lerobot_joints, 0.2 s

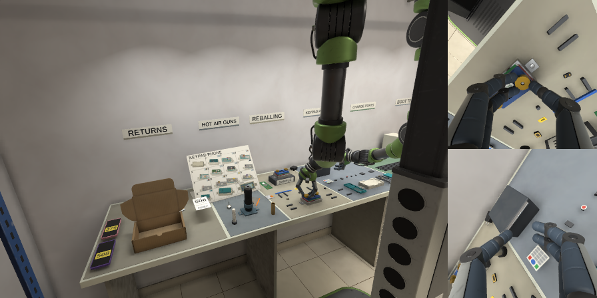R joints 22 -9 72 106 -43 24, 532 -300 893, 75 -13 -65, -55 -67 -50, 32, tips 0 -25 145, 12 24 146, -12 24 146. L joints -43 -2 75 -42 -74 -81, 382 33 834, 0 0 -100, 73 68 0, 16, tips 0 19 145, 12 -17 147, -12 -11 146. Torso joints 830. Base. Camera -429 755 1411, 91 -30 -28, -32 -94 -7
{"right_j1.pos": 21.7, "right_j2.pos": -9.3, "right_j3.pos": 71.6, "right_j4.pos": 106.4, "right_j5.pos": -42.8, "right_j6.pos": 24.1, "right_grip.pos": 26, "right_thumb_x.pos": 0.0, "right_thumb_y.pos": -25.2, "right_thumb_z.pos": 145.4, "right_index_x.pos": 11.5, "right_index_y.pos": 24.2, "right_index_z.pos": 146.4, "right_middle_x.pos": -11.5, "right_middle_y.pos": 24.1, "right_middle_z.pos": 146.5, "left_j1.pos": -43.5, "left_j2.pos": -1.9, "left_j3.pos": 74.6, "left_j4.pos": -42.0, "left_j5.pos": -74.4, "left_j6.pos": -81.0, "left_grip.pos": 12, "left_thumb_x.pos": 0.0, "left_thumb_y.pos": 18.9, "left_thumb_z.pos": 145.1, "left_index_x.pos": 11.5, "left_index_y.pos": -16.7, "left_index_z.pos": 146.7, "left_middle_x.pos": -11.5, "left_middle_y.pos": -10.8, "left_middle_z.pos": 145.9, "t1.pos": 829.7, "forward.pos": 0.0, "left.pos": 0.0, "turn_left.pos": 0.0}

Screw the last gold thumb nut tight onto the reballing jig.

{"right_j1.pos": 21.7, "right_j2.pos": -9.2, "right_j3.pos": 71.4, "right_j4.pos": 106.5, "right_j5.pos": -42.8, "right_j6.pos": 24.1, "right_grip.pos": 25, "right_thumb_x.pos": 0.0, "right_thumb_y.pos": -24.6, "right_thumb_z.pos": 145.7, "right_index_x.pos": 11.5, "right_index_y.pos": 24.1, "right_index_z.pos": 146.4, "right_middle_x.pos": -11.5, "right_middle_y.pos": 24.2, "right_middle_z.pos": 146.1, "left_j1.pos": -43.5, "left_j2.pos": -2.7, "left_j3.pos": 75.2, "left_j4.pos": -42.1, "left_j5.pos": -73.5, "left_j6.pos": -82.1, "left_grip.pos": 16, "left_thumb_x.pos": 0.0, "left_thumb_y.pos": 21.9, "left_thumb_z.pos": 145.0, "left_index_x.pos": 11.5, "left_index_y.pos": -18.6, "left_index_z.pos": 146.7, "left_middle_x.pos": -11.5, "left_middle_y.pos": -16.3, "left_middle_z.pos": 146.3, "t1.pos": 829.7, "forward.pos": -0.3, "left.pos": 0.2, "turn_left.pos": 0.0}
